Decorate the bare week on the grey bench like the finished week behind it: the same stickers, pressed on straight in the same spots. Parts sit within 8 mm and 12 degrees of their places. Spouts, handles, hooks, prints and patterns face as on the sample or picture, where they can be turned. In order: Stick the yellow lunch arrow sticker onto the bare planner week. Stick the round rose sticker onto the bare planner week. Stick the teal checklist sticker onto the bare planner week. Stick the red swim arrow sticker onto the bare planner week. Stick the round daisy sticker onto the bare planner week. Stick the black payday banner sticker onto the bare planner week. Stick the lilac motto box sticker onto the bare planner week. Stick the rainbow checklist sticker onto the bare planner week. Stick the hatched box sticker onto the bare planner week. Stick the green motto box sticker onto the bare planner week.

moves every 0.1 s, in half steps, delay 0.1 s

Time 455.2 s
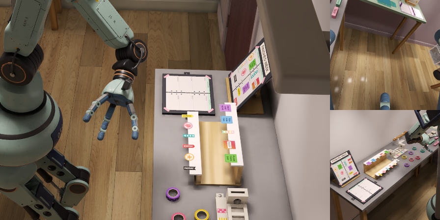C545 R469781519476541412405509530142t500418647i571541647m429541647e426692587

hold
B500501500
B499505501
B499511501
B498517502
B498521502
B497526503
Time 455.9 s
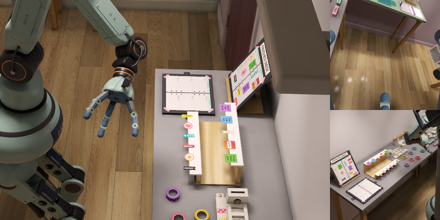C545 R469781523476541412405508529142t500418647i571541647m429541647e426692591

B496529504
B496532504
B496534504
B496536504
B496536504
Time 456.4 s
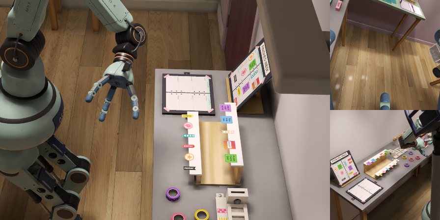C545 R469781541478541411404509528142t500418647i571541647m429541647e425692608

B496536504
B496535504
B496533504
B496530504
B497527503
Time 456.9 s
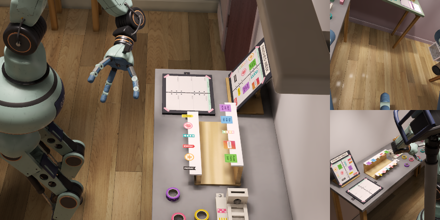C545 R468781563479541411404509527142t500418647i571541647m429541647e423692631

B497523502
B498518502
B499513502
B499508501
hold
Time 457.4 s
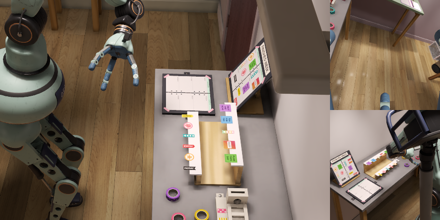C545 R468781574480541411404509526142t500418647i571541647m429541647e422692639

hold
hold
hold
hold
hold
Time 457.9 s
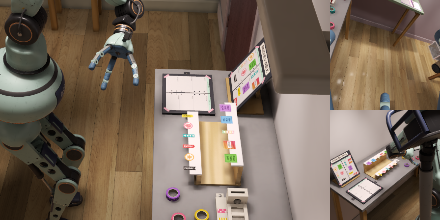C545 R467781574480541411404508526142t500418647i571541647m429541647e422692640

hold
R500500500500500497500t500501500i499500500m501500500
R505504504504504483500t500512500i490494500m510494500
R512510508509508465500
R513512509509510458500t500510499i491495499m509495499
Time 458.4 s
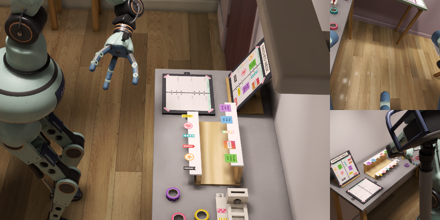C545 R468782575482544412405517528132t500426647i564537647m436537647e421692640

R513512509510512454500t500507499i491495499m509495499
R515514510513516448500t500506500i490495500m510495500
R518516513518520442500t500505500i490494500m510494500
R520520514519522440500t500506500i489494500m511494500
R521520513521524439500t500507500i490494500m510494500
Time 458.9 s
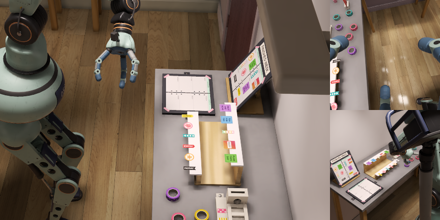C545 R473786578495560420429554545102t500437647i550529647m450529647e415690641

R519518511522528443500t500508500i490494500m510494500
R519518511524530444500t500509500i490494500m510494500
R521520513524530444500t500509500i490494500m510494500
R520520514525532445500t500509500i490494500m510494500
R520520514527534447500t500511500i490494500m510494500
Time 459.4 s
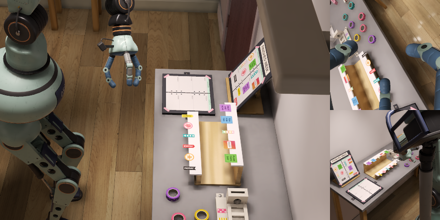C545 R479792582511574433480567571070t500450647i535520647m465520647e410689641

R521520513530536449500t500512500i489494500m511494500
R521520513530536452500t500512500i489494500m511494500
R521520513532538453500t500512500i490494500m510494500
R521522513536540457500t500512500i495497500m505497500
R521522513537540460500t500512500i497498500m503498500
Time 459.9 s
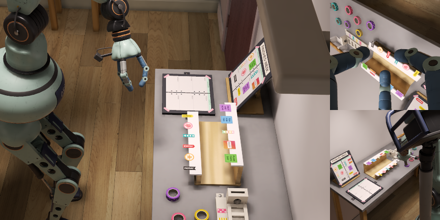C545 R486799586528582451540537584032t500471647i519511647m481511647e409689641

R521520513538540461500t500502499i495497498m505497498
R520520514540540463500t500508496i486492493m514492493
R520522514541540464500t500503499i496498498m504498498
R520522514539540467500t500511497i490494495m510494495
R516516509528530476500t500516493i485491490m515491490
